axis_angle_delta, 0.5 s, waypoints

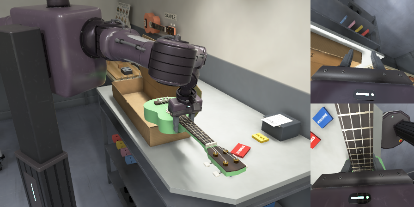R 256 -358 173, 10 14 -98, -85 52 -1, 46. L 348 361 174, 47 0 -88, -1 100 0, 50. Base. Camera -515 -849 683, 71 57 -41, 62 -79 -2

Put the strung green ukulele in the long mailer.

right position: 10.7 17.1 0.2; rotation: 0.48 -0.19 0.86 2.3; gripper: 3.6
left position: 0.0 0.1 -0.1; rotation: -0.97 -0.20 -0.12 0.1
base: 0.0 0.0 0.0
